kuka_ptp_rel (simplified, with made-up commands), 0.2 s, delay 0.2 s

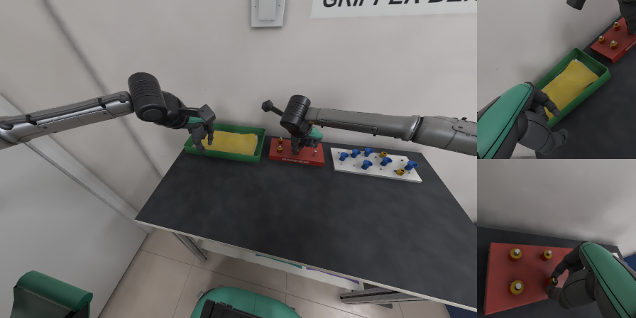R joints 102 19 -102 83 -125 86 -76, 616 -65 46, -1 0 -100, 82 -58 -1, 4, tips 15 33 124, 16 59 125, 7 45 63, -10 43 56, -22 42 51. L joints 101 74 -87 128 63 -68 53, 493 217 129, 0 0 -100, -99 12 0, 12, tips 15 -27 124, 15 -66 126, 6 -43 74, -10 -40 66, -21 -39 60. Torso joints 182. Base. Head 14 35. Camera 173 22 446, 65 20 -73, 24 -97 -5

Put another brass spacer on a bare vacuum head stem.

R: PTP_REL {A1 -0.10, A2 0.02, A3 -0.07, A4 0.03, A5 -0.09, A6 -0.08, A7 0.09}
R: GRIP(0.0)
R: SET_thumb({thumb_x -1.3, thumb_y -8.6, thumb_z 2.8})
R: SET_index({index_x -2.1, index_y 7.7, index_z 3.0})
L: GRIP(12.3)
